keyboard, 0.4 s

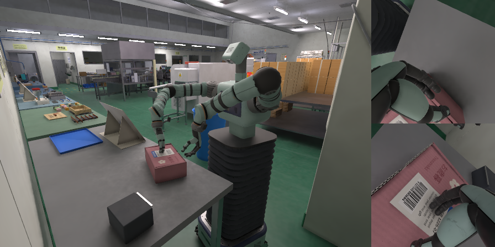R -144 444 929, -11 98 17, 30 20 -93, 55, tips 13 6 105, 18 74 105, 3 72 105. L -3 383 748, -75 58 -32, -48 -81 -34, 22, tips 13 -22 105, 18 -57 106, 3 -57 105. Base. Camera 545, 0 31 95, 100 1 0

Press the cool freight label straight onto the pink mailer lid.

R> d1 r22 s3 k1 e7 index -1 -5 1
